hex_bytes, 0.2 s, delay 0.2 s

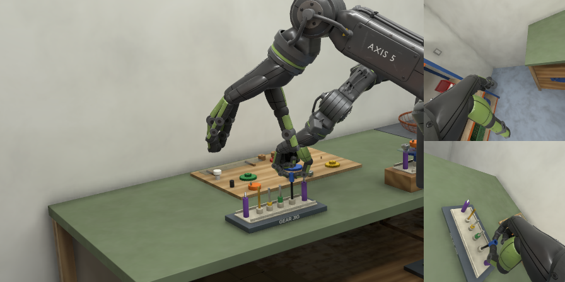R 166 579 1705, -5 100 2, -91 -5 41, 2, tips 18 32 107, 19 55 108, 7 44 67, -9 41 59, -21 40 54. L 49 293 1041, 0 100 0, 94 0 -34, 96, tips 15 12 123, 21 -106 124, 4 -106 125, -13 -107 122, -28 -104 102. Base. Camera 1517, -2 26 96, 100 6 0

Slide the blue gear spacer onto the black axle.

7FD7FA8E7800800800FFF8028087F48008008008008007F47F480B7F87FC7FF7F1800800800800800800000800800800800800800800800800800800800800800800800800800
